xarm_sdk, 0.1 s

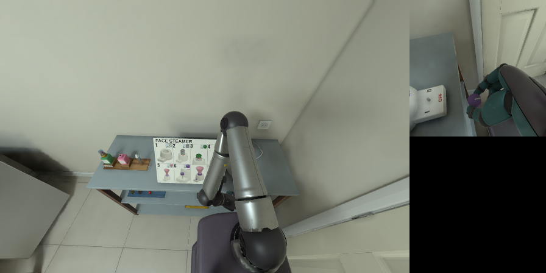R 298 -19 59, 55 -30 -78, -54 -84 -7, 11, tips 16 27 124, 16 62 125, 6 45 63, -10 43 56, -22 42 50. Base. Head 0 49. Camera 20 152 873, 66 0 -75, 0 -100 0
arm.set_servo_cartesian([298.4, -18.7, 58.5, -175.2, -38.7, -36.0])
arm.set_gripper_position(98)
arm.move_thumb(16.3, 27.4, 124.3)
arm.move_index(15.9, 62.2, 125.3)
arm.move_middle(6.4, 44.9, 62.8)
arm.move_ring(-10.3, 42.6, 55.6)
arm.move_little(-22.2, 41.9, 50.4)
base.move(0.0, 0.0, 0.0)
head.move(-0.1, 48.6)

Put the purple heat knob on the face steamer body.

arm.set_servo_cartesian([298.4, -18.4, 58.6, -175.3, -38.8, -35.9])
arm.set_gripper_position(0)
arm.move_thumb(17.8, 41.3, 120.4)
arm.move_index(17.4, 49.0, 121.2)
arm.move_middle(6.3, 44.4, 63.1)
arm.move_ring(-10.5, 42.4, 55.7)
arm.move_little(-21.8, 41.9, 50.3)
base.move(-1.7, -30.7, 0.0)
head.move(-0.1, 48.7)
